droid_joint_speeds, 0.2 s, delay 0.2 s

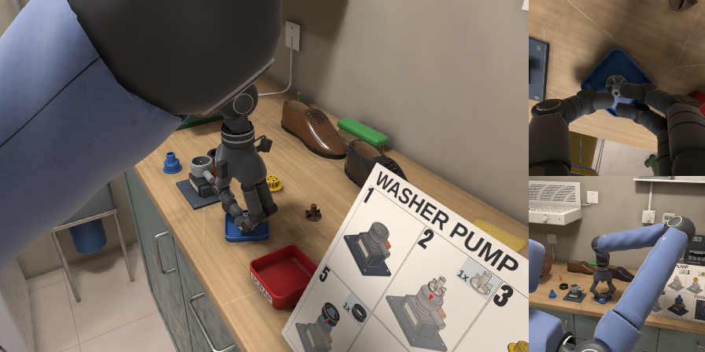R joints 133 26 -121 115 -65 30 -111, 670 -90 28, 0 0 -100, 27 -96 0, 3, tips 0 -15 158, 15 12 160, -15 9 159. Torso joints 471. Base. Camera 385 -710 559, 40 74 -53, 87 -49 -2

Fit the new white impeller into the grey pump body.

[0.11, -0.01, 0.04, -0.06, -0.09, 0.15, -0.06, 1.00, 0.000, 0.000, 0.000, 0.000, 0.000, 0.000, 0.000, 0.000, 0.000, 0.000, 0.000, 0.000, 0.00]
